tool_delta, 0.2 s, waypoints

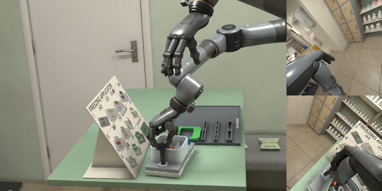R 25 631 1458, -1 100 -1, -100 0 6, 16, tips 15 31 123, 25 62 124, 6 65 124, -14 43 56. L 86 286 1180, 0 100 0, 71 0 70, 96, tips 17 13 122, 29 -106 123, 6 -107 125, -18 -107 121. Camera 748, -2 29 96, 100 7 0

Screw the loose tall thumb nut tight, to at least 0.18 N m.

R499501501500499530485t509541479i498480492m500479490r500500500 L500500500
